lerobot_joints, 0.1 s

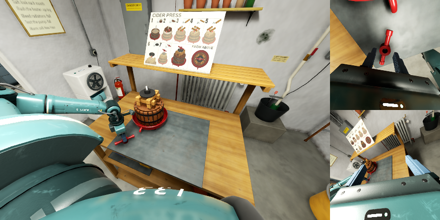R joints 9 66 79 142 120 -96 -130, 236 -302 523, 82 46 -33, 32 -86 -39, 110. L joints 68 92 -99 113 -103 61 -3, 303 449 62, 0 0 -100, -47 -88 0, 47. Torso joints 449. Base. Head 32 40. Camera 102 45 586, 65 40 -65, 53 -85 0
{"right_j1.pos": 9.2, "right_j2.pos": 65.8, "right_j3.pos": 79.3, "right_j4.pos": 141.6, "right_j5.pos": 120.2, "right_j6.pos": -95.6, "right_j7.pos": -130.4, "right_grip.pos": 100, "left_j1.pos": 68.0, "left_j2.pos": 91.9, "left_j3.pos": -99.2, "left_j4.pos": 113.3, "left_j5.pos": -102.8, "left_j6.pos": 61.4, "left_j7.pos": -3.3, "left_grip.pos": 43, "t1.pos": 449.2, "forward.pos": 0.0, "left.pos": 0.0, "turn_left.pos": 0.0, "pan.pos": 31.7, "tilt.pos": 40.4}

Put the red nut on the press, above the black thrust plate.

{"right_j1.pos": 9.2, "right_j2.pos": 65.8, "right_j3.pos": 79.3, "right_j4.pos": 141.6, "right_j5.pos": 120.2, "right_j6.pos": -95.6, "right_j7.pos": -130.4, "right_grip.pos": 100, "left_j1.pos": 65.7, "left_j2.pos": 89.6, "left_j3.pos": -100.8, "left_j4.pos": 110.8, "left_j5.pos": -104.3, "left_j6.pos": 57.7, "left_j7.pos": -2.5, "left_grip.pos": 43, "t1.pos": 449.2, "forward.pos": 0.0, "left.pos": 0.0, "turn_left.pos": 0.0, "pan.pos": 31.7, "tilt.pos": 40.4}
